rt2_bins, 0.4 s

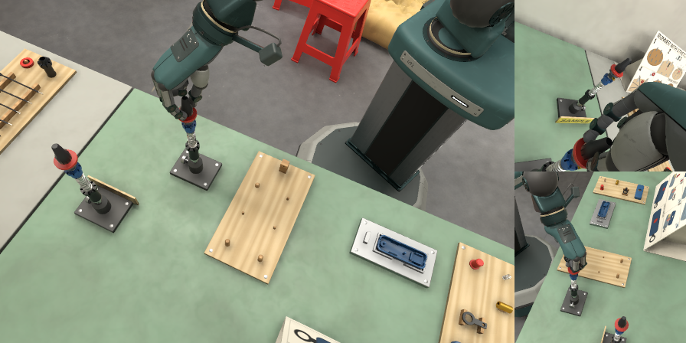R 644 -171 222, 0 0 -100, 95 -31 0, 0, tips 6 35 125, 25 58 125, 7 44 70. Camera 831 162 718, -35 -30 -89, -75 66 7

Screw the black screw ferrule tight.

0 128 128 128 128 128 128 255 128 128 128 127 128 128 128 128 128
